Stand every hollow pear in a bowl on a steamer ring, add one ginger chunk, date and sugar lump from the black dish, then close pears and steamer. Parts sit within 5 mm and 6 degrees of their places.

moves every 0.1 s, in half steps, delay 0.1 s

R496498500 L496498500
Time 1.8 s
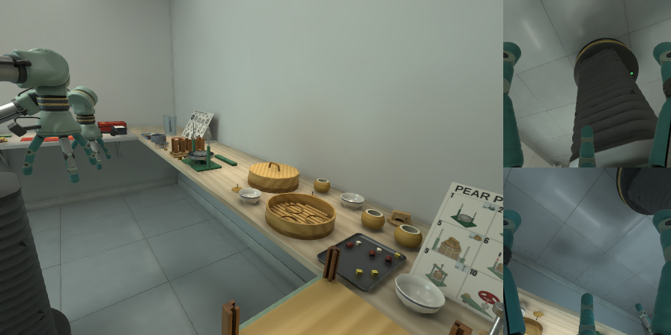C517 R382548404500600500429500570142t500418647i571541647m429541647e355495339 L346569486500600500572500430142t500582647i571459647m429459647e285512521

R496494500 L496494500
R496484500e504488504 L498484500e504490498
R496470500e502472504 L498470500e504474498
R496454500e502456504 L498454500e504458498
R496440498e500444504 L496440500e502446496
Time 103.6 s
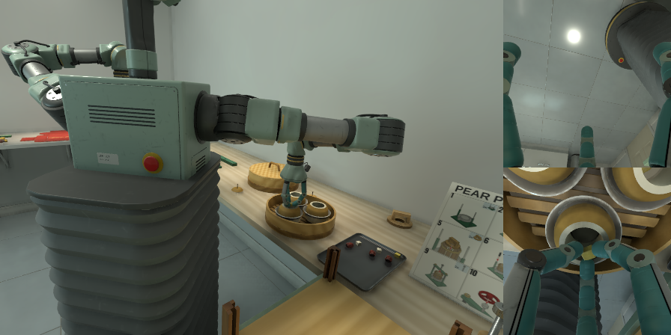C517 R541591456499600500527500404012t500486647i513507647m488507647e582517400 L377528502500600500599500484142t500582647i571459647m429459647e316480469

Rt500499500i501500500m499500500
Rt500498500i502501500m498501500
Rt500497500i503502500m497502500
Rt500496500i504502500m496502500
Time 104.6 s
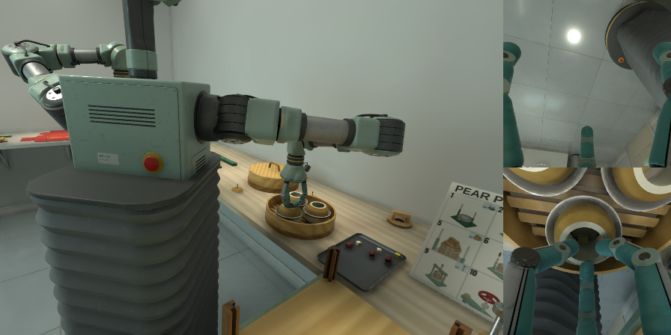C517 R541591456499600500527500404023t500481647i517510647m483510647e582517400 L377528502500600500599500484142t500582647i571459647m429459647e316480469

R516476489
R535466478
R566460463500500498500m500500499
R594460448
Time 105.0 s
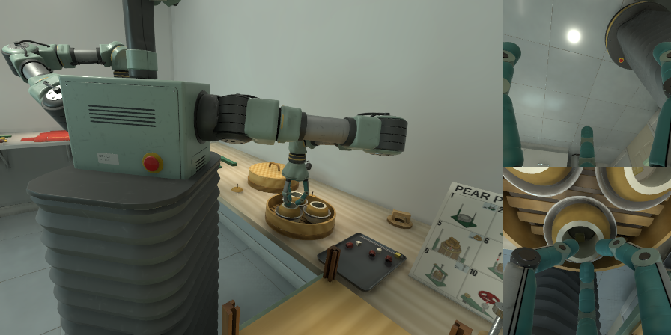C517 R544587454499600499527500404023t500481647i517510647m483510647e582514395 L377528502500600500599500484142t500582647i571459647m429459647e316480469

R615470437498500498500
R627480430498500498500
R633488428496500496500e482468405
R635494428
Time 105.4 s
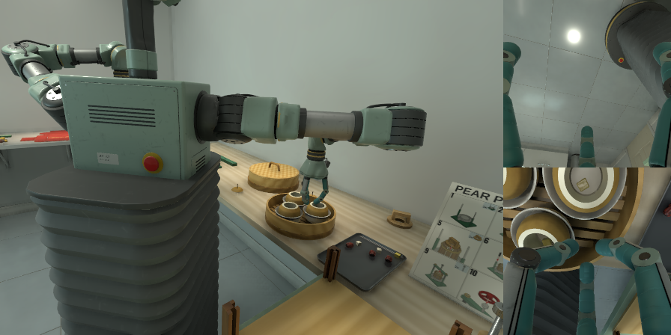C517 R562583445500600499527499404023t500481647i517510647m483510646e580507378 L377528502500600500599500484142t500582647i571459647m429459647e316480469

R633496428
R633498426498500496500
R633498426498500496500
R635498426498500496500
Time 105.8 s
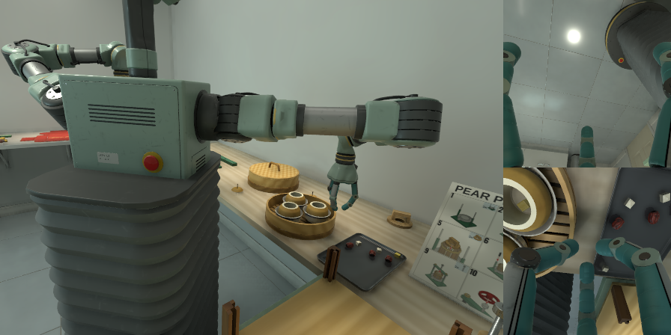C517 R586583433502600497527497404023t500481647i517510647m483510646e576504367 L377528502500600500599500484142t500582647i571459647m429459647e316480469

R635504426498500496500e491494478
R633512426498500496500e495500488
R625532431498500496500e502514502
R613552437e509514520
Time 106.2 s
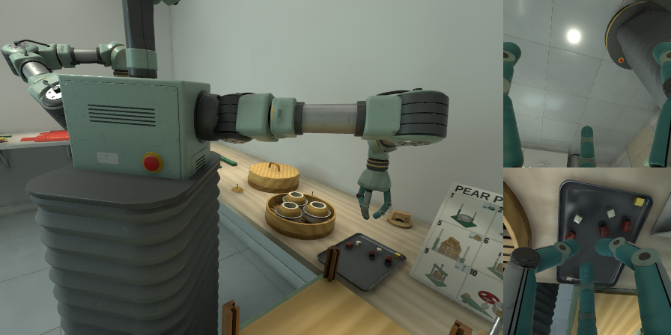C517 R605584423503600496527495404023t500481647i517510647m483510646e575503364 L377528502500600500599500484142t500582647i571459647m429459647e316480469

R588570450498500496500e513522529
R563576465
R533562479
R516544489
